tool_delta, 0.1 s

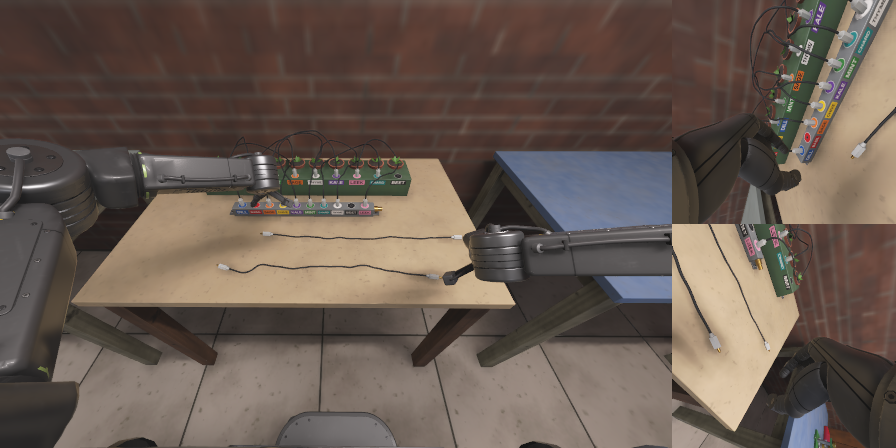R 322 442 300, 53 85 0, 1 0 100, 15, tips 13 20 104, 13 59 105, 5 36 62, -8 34 55, -18 33 50. L -228 441 506, -53 85 4, -8 0 -100, 15, tips 13 -20 104, 12 -58 105, 5 -37 62, -8 -34 56, -18 -33 50. Base. Camera 1409, 0 73 68, 100 0 0

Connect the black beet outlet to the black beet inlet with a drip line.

R500505503500500500501t500500500i500500500m500500500r500500500l500500500 L502499502500500500501t500499500i500500500m500500499r500500500l500500499 B500500500
